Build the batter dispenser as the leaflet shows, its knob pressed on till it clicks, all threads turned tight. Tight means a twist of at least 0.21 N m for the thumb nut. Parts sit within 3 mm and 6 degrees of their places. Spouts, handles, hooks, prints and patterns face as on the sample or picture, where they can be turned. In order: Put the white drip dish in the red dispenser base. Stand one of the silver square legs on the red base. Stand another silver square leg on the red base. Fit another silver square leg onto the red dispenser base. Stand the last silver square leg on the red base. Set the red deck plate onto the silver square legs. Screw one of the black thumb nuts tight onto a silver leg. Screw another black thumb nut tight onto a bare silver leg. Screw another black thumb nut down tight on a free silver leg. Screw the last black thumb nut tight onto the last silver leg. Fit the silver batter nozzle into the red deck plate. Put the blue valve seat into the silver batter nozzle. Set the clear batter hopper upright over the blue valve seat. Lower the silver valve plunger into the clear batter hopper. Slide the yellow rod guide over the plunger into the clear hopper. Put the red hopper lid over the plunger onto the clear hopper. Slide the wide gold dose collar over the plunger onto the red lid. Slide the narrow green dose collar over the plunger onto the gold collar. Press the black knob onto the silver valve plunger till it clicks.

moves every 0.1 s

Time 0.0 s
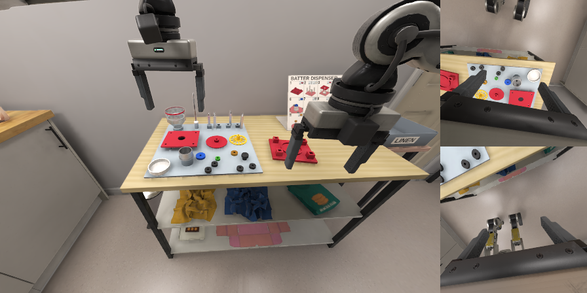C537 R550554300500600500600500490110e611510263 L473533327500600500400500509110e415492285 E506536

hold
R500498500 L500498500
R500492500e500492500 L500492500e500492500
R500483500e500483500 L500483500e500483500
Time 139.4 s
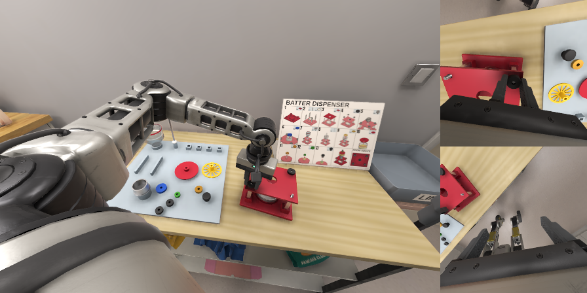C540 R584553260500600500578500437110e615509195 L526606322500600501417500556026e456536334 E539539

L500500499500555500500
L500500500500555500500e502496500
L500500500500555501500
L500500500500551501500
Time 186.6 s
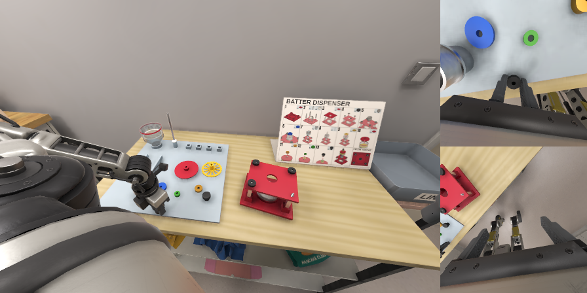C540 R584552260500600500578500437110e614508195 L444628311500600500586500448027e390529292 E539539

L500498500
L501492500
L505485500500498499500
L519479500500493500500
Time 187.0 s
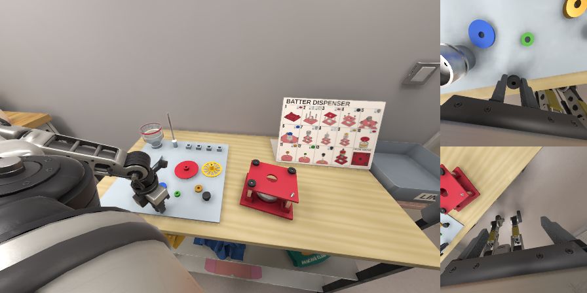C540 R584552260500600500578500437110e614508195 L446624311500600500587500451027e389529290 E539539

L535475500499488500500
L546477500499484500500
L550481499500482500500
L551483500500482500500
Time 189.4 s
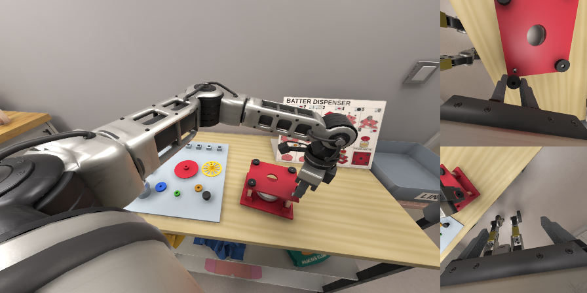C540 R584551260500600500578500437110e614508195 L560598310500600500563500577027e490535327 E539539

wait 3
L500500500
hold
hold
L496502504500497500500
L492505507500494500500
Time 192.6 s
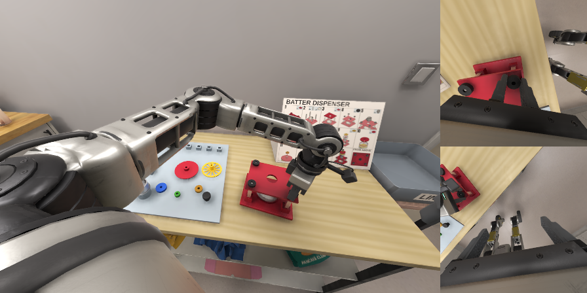C539 R584552260500600500578500437110e614508195 L558605312500600500425500434027e488537328 E539539

L500503500500555500500
L500503500500555500500
L499502500500556500500
L499502500500556500500
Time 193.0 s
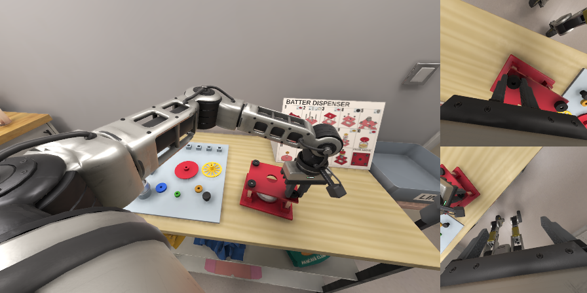C539 R584552260500600500578500437110e614508195 L557605312500600500401500511027e488537328 E539539

L500502500500556500500
L500502500500555500500
L500502500500555500500
L500502500500556500500
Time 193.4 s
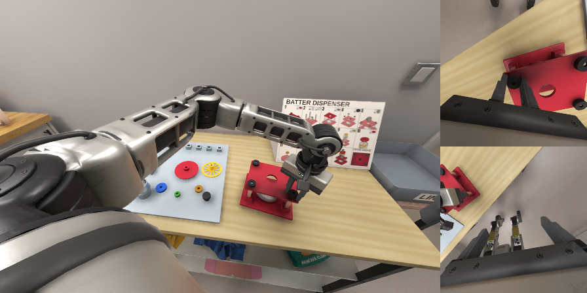C539 R584552260500600500578500437110e614508195 L557605312500600500441500581027e488537328 E539539

L500502501500556500500
L500502501500552500500
L500502500500532500500
L500502500501512500500
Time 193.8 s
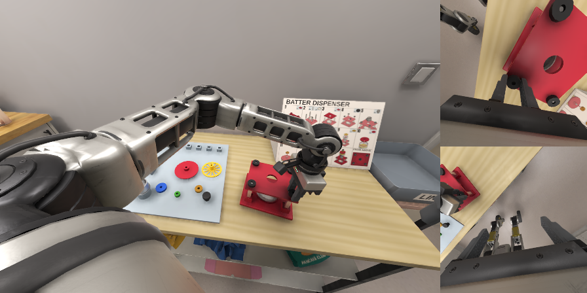C539 R584552260500600500578500437110e614508195 L557605312500600500503500600027e488537328 E539539

hold
hold
L500502501500500500510
L500502501500500500507
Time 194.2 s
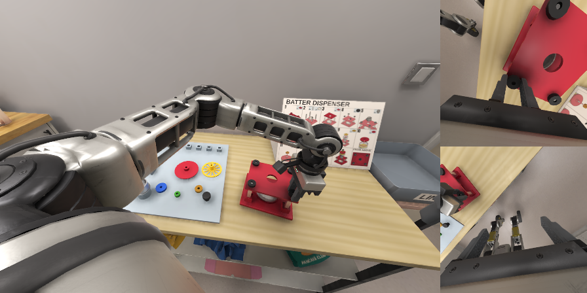C539 R584552260500600500578500437110e614508195 L557605312500600500508500600027e488537328 E539539

hold
hold
hold
hold
L500502500
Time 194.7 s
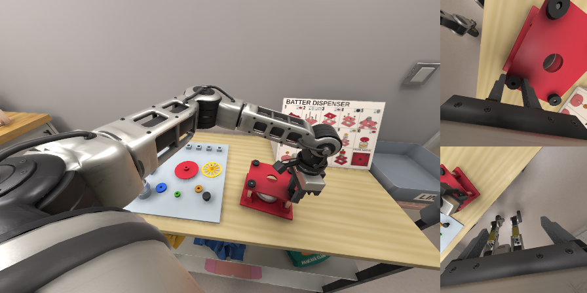C539 R584552260500600500578500437110e614508195 L557605312500600500508500600034e488537328 E539539

hold
L500500500500496500500e501496500
L500500500500477500500
L500499500500457500500
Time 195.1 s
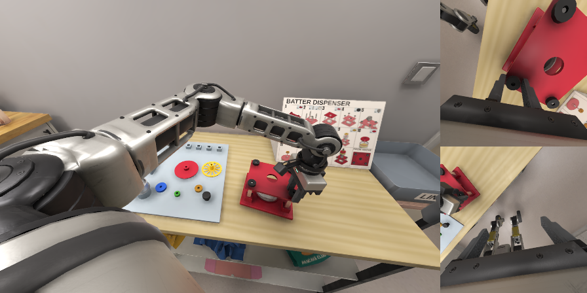C540 R584551260500600500578500437110e614508195 L557605312500600500493500600034e488535328 E539539

L500499500500447500500
L500500500500445500500
L500500500500445500500
L500500500500445500500
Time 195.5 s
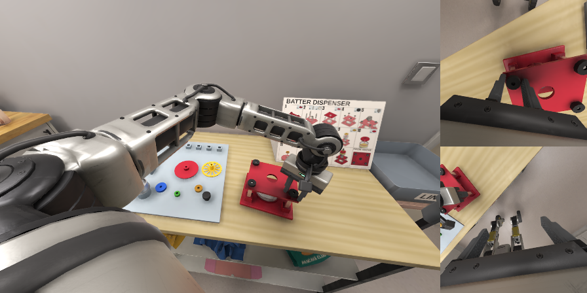C540 R584551260500600500578500437110e614508195 L557605312500600500422500563034e488536328 E539539

L500500500500445500500
L500500500500446500500
L500500500500446500500
L500500500500445500500
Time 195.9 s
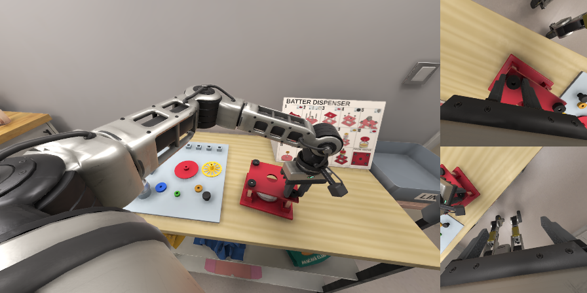C540 R584551260500600500578500437110e614508195 L557604312499600500401499485034e488537328 E539539

L500500500500445500500e500499500
L500500500500445500500
L500500500500445500500
L500500499500445500500
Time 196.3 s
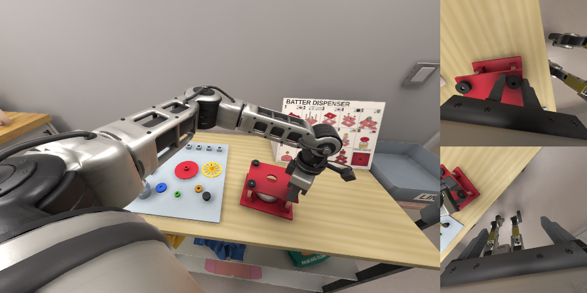C540 R584552260500600500578500437110e614508195 L557605312500600499445499416034e488537328 E539539

L500499500501446500500
L500500500501446500500
L501500500500445500500e500498500
L500500500500445500500
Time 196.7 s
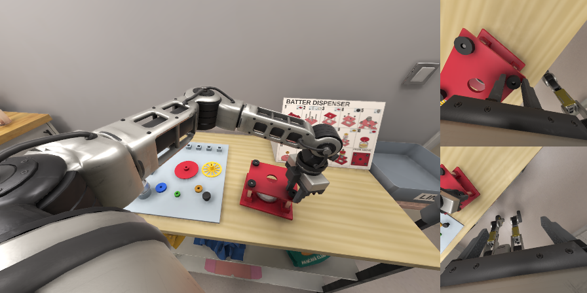C540 R584552260500600500578500437110e614508195 L557605312500600500515500401034e488537328 E539539

L500499500500445500500
L500500500500445500500
L500500500500445500500
L500500500500446500500
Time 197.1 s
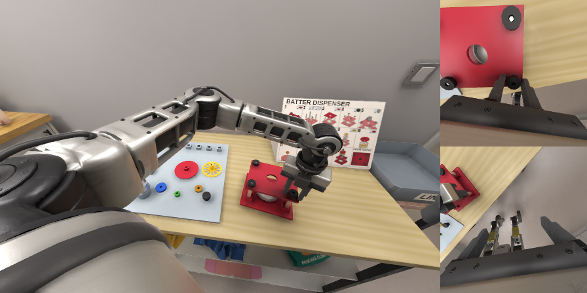C540 R584552260500600500578500437110e614508195 L557605312500600500584500445034e488538328 E539539

L500500500500446500500
L500500500500445500500
L500500500500445500500
L500500500500445500500
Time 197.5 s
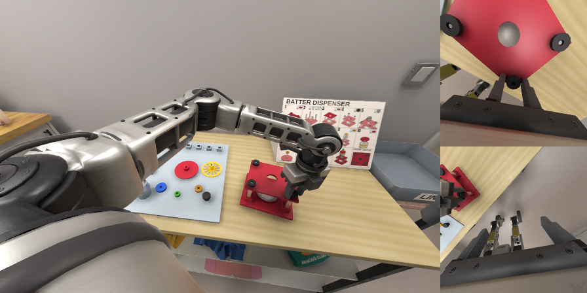C540 R584552260500600500578500437110e614508195 L557605312500600500594500535034e488539328 E539539

L500500500500445500500e501497500
L500500500500449500500
L501499500500469500500
L500500500500489500500
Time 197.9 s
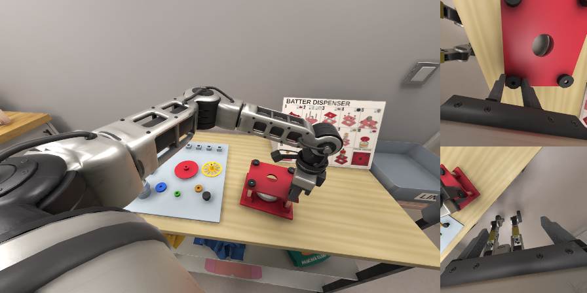C540 R584551260500600500578500437110e614508195 L558604312500600500551500586034e488538328 E539539

hold
L500500500500500500482
hold
hold
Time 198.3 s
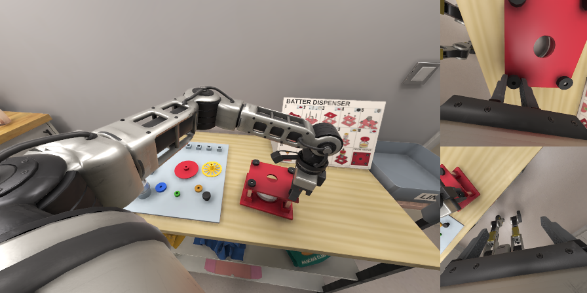C540 R584551260500600500578500437110e614508195 L557604312500600500549500587027e488538328 E539539

hold
L500500500500504500500
L500500500500524500500
L500500500500544500500
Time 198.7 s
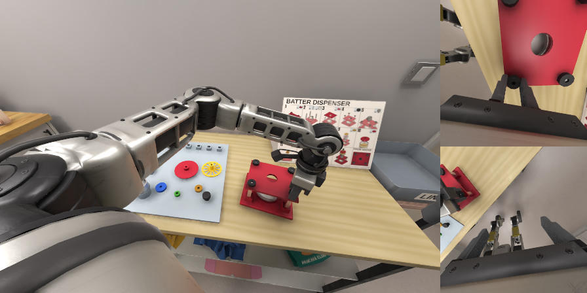C540 R584551260500600500578500437110e614508195 L557604312500600500562500578027e488538328 E539539

L500500500500553500500
L500500500500554500500
L500500500500554500500
L500500500500555500500
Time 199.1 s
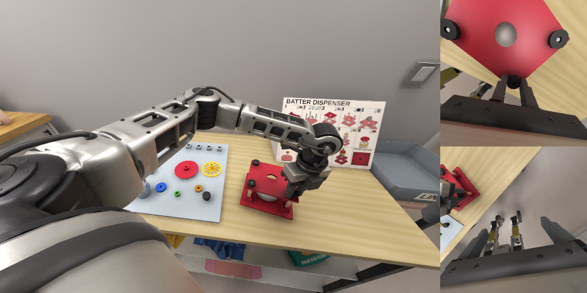C540 R584552260500600500578500437110e614508195 L557604312500600500600500509027e488538328 E539539

L500500500500555500500
L500500500500555500500
L500500500501555500500
L500500500501555500500
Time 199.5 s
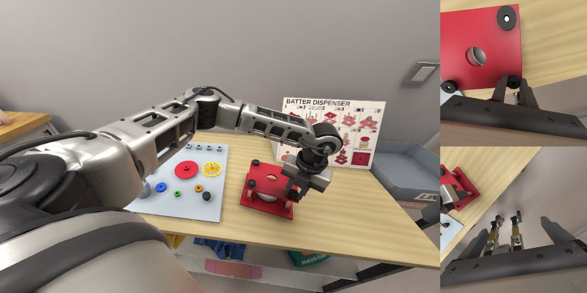C540 R584552260500600500578500437110e614508195 L557604312500600500573500432027e488537328 E539539

L500500500500555500500
L500500501500555500500
L500500500500555500500
L500500500500555500500
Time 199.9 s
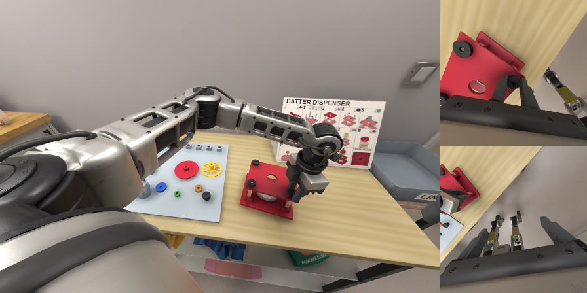C540 R584551260500600500578500437110e614508195 L557604312500600499499499400027e488537328 E539539

L500500500500555500500e500496500
L500500500500555500500
L500500500500555500500
L500500500500555499500
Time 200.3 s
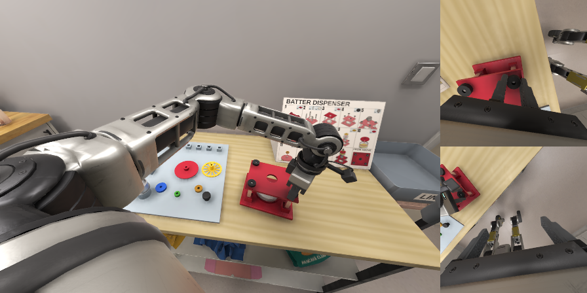C540 R584552260500600500578500437110e614508195 L557605312499600500432499427027e488537328 E539539

L500500500500555499500
L501500500500554500500
L501500500500554500500
L500500500500555500500
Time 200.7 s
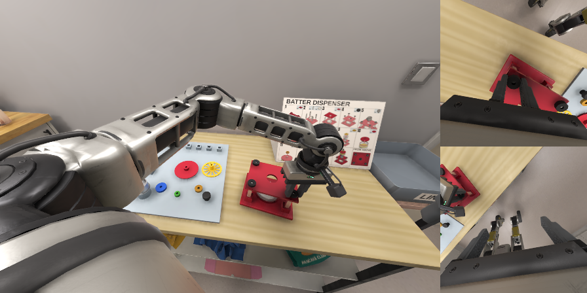C540 R584552260500600500578500437110e614508195 L557605312499600500401499511027e489537328 E539539

L500500500500555499500
L500500500500555499500
L500500500500555500500
L500500500500555500500
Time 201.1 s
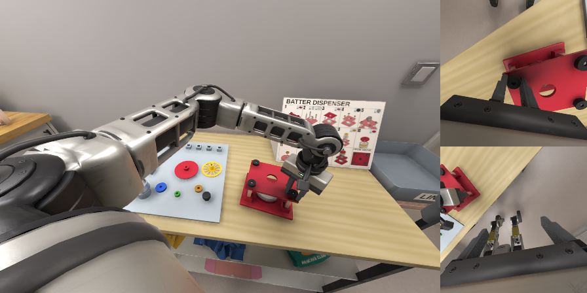C540 R584552260500600500578500437110e614508195 L557605312500600500442500581027e488537328 E539539

L500500500500555500500
L500500500500551500500
L500500500500532500500
hold
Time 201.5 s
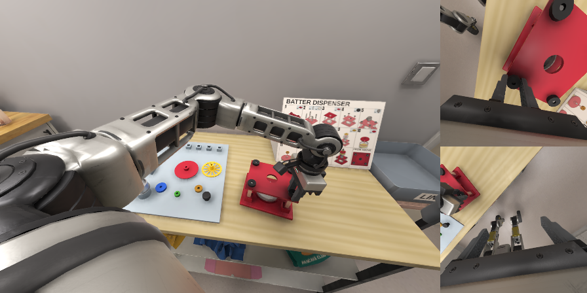C540 R584552260500600500578500437110e614508195 L557605312500600500507499600027e488537328 E539539

hold
hold
L500500500500500500510
L500500500500500500507
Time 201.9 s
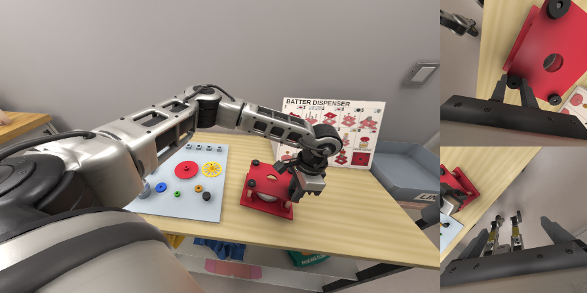C540 R584552260500600500578500437110e614508195 L557605312500600501508499600037e488537328 E539539

hold
hold
L500500500500487500500e500498500
L500500500500465500500
